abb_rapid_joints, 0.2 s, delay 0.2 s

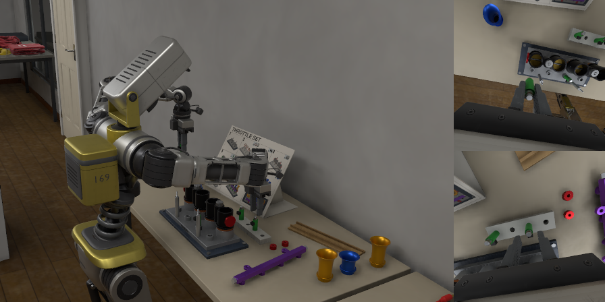R joints 79 8 -94 60 -97 80 57, 530 -33 103, 0 0 -100, -8 -100 0, 33. L joints 119 62 -110 117 -76 89 48, 381 261 287, 0 0 -100, -8 -100 0, 17. Torso joints 470. Base. Camera -533 -1413 931, 53 79 -33, 83 -55 2
T_ROB_R: MoveAbsJ [78.8,8.2,-93.8,59.9,-97.3,79.9,57.1], vmax, fine, tool0;
T_ROB_R: g_MoveTo 33.4;
T_ROB_L: MoveAbsJ [118.8,62.3,-109.8,116.9,-75.8,89.5,47.8], vmax, fine, tool0;
T_ROB_L: g_MoveTo 17.4;
Set_torso [470.2];
Set_base [0.0,0.0,0.0];

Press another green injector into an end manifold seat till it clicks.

T_ROB_R: MoveAbsJ [74.6,6.4,-95.1,55.6,-98.9,75.6,55.5], vmax, fine, tool0;
T_ROB_L: g_MoveTo 0.0;
Set_base [0.1,0.1,0.0];
